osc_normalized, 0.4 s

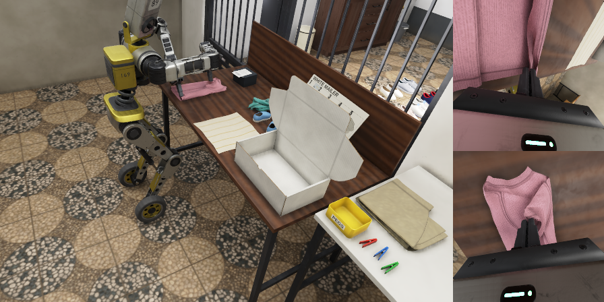R 489 34 848, 16 -11 -98, -3 -99 11, 2. L 265 -10 812, -1 -62 -78, -1 -78 62, 2. Base. Camera -449 -1559 1824, 44 63 -64, 85 -52 8

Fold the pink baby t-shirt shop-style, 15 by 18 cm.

[0.001, 0.117, -0.142, -0.067, -0.050, -0.017, 0.99, -0.001, 0.024, -0.025, -0.121, 0.004, -0.002, 1.00, 0.000, 0.000, 0.000]
